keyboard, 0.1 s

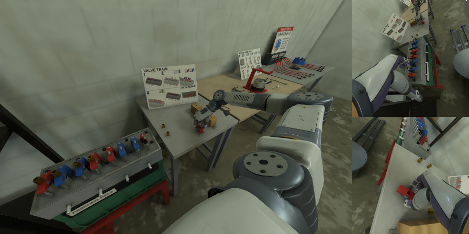R 150 527 520, 0 100 0, -98 0 -21, 20, tips 15 23 124, 16 71 125, 6 44 74, -10 41 66, -21 40 59. L -449 228 9, 0 100 1, -50 0 -87, 96, tips 15 12 123, 21 -106 124, 4 -106 125, -13 -107 122, -28 -104 102. Base. Head -40 40. Camera 548, 0 65 76, 100 0 0

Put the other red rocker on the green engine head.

R> x5 thumb 0 5 0 index 0 -5 0
